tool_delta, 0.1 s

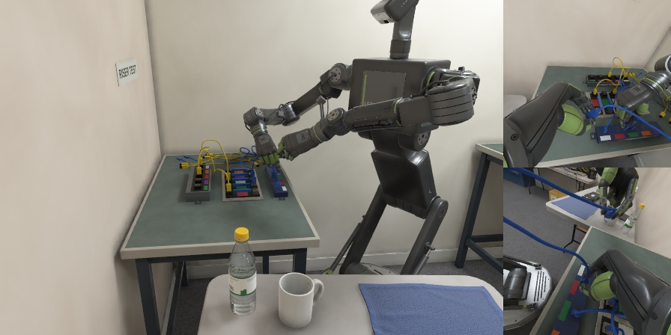R 98 462 1233, 35 93 3, 9 -1 -100, 0, tips 15 36 124, 17 55 125, 7 46 63, -10 43 56, -22 42 51. L 118 360 1094, -19 74 65, 96 1 27, 12, tips 15 -31 125, 24 -59 125, 6 -58 125, -10 -43 56, -22 -42 50. Base. Camera 553, 0 35 94, 100 1 0

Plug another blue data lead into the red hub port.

R487500498500500500501t502510497i502489496m500499501r500500500l500500500 L496500506499501500488t501486496i499506498m500507497r500500500l501500501 B500500500
